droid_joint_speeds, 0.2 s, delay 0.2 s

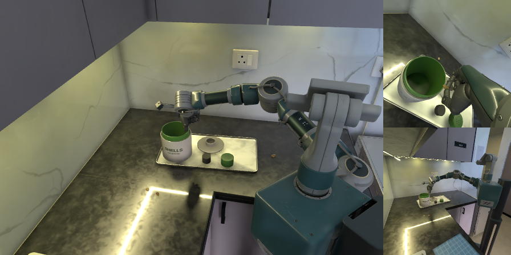R joints 108 10 -117 65 -102 80 -86, 701 -48 167, -2 -3 -100, 78 -63 1, 0, tips 17 37 106, 19 51 108, 6 45 64, -10 42 58, -22 41 52. Torso joints 688. Base. Camera -206 459 884, 71 -41 -56, -52 -85 -3

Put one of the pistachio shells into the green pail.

[-0.41, -0.28, 0.00, -0.65, -0.06, -0.39, -0.37, 1.00, 0.000, 0.000, 0.000, 0.000, 0.000, 0.000, 0.000, 0.000, 0.000, 0.000, 0.000, 0.000, 0.000, 0.000, 0.000, 0.000, 0.000, 0.000, 0.00]
